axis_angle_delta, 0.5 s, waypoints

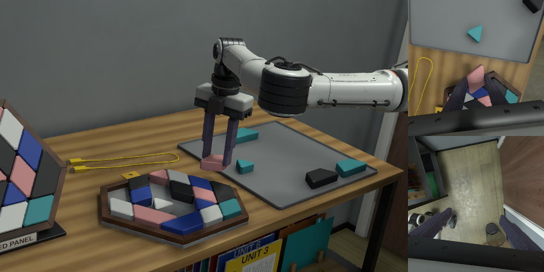R 483 -473 226, 0 0 -100, 0 -100 0, 128. L 350 518 81, 0 -1 -100, -81 -59 1, 45. Base. Camera -821 1101 692, 83 -39 -39, -37 -92 11

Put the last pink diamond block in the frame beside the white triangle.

right position: 0.0 0.0 0.0; rotation: -1.00 -0.01 -0.02 0.1
left position: -6.6 10.5 -0.3; rotation: 0.01 0.02 -1.00 12.7; gripper: 3.6
base: 0.0 0.0 0.0
